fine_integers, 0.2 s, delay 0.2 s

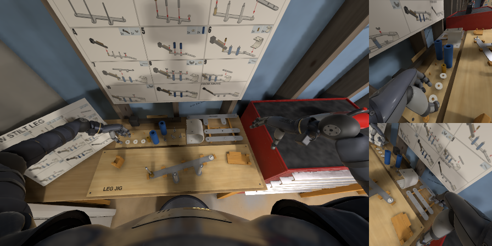R 385 -359 249, -1 9 -100, 91 42 3, 96, tips 15 -12 123, 21 106 124, 4 106 125, -13 107 122, -28 104 102. L 508 345 58, -28 -33 -90, -71 70 -3, 26, tips 15 -18 124, 15 -75 125, 6 -44 74, -10 -40 66, -21 -39 59. Base. Camera 124 -3 720, 59 -3 -81, -4 -100 0
38482,-35909,24932,-16572,-25988,-1123,9600,1503,-1209,12305,2109,10569,12422,397,10636,12531,-1253,10675,12161,-2816,10440,10220,50791,34503,5776,10435,-25225,2788,2625,1543,-1822,12432,1547,-7540,12541,618,-4355,7379,-1015,-4032,6559,-2114,-3912,5921,0,0,0

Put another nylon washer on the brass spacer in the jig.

38450,-35917,24936,-16570,-25989,-1123,9600,1492,-1200,12307,2112,10562,12425,393,10631,12533,-1256,10666,12164,-2816,10434,10224,51114,34803,4618,10702,-25169,2776,2638,1549,-1829,12433,1550,-7463,12538,641,-4354,7362,-1024,-4019,6530,-2106,-3969,5855,-3,1,-1
